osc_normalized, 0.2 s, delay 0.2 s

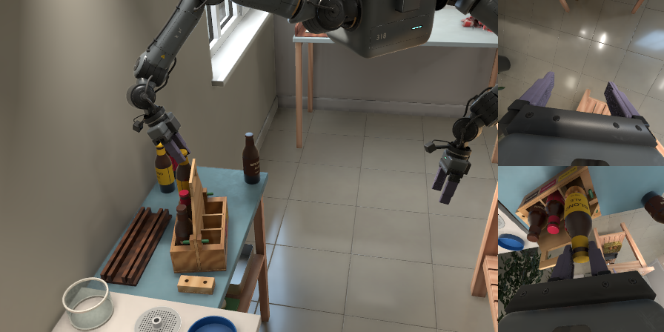R 22 -713 289, 31 35 -88, -76 65 0, 30. L 378 -32 122, 6 -35 -94, -81 53 -25, 94. Camera 1255 -1038 1074, -76 33 -56, 43 90 -6

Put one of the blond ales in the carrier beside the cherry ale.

[0.001, 0.004, -0.018, -0.001, 0.002, -0.005, 0.62, 0.000, 0.000, 0.000, 0.000, 0.000, 0.000, -1.00]
